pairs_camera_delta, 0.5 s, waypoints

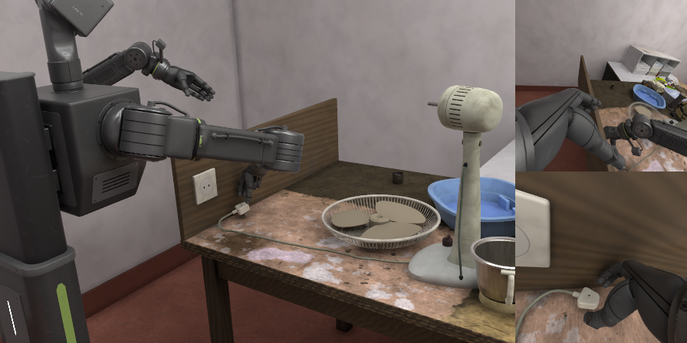R -37 74 1644, -19 96 20, -27 -25 93, 52, tips 13 8 104, 20 71 105, 5 72 105, -8 34 55, -18 33 50. L -163 -221 1579, 60 71 -36, -61 12 -78, 81, tips 13 10 103, 18 -89 104, 3 -89 105, -11 -90 102, -24 -88 86. Camera 646, -7 -95 -31

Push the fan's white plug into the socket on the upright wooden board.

R: position x=-9 y=+30 z=+13 rotation rx=+0.7 ry=-0.3 rz=+0.0 grip=-16 thumb thumb_x=+0 thumb_y=+8 thumb_z=+0 index index_x=+0 index_y=-9 index_z=+0 middle middle_x=+0 middle_y=-9 middle_z=+0 ring ring_x=+0 ring_y=+0 ring_z=+0 little little_x=-1 little_y=-1 little_z=+0 | L: position x=+0 y=+0 z=+0
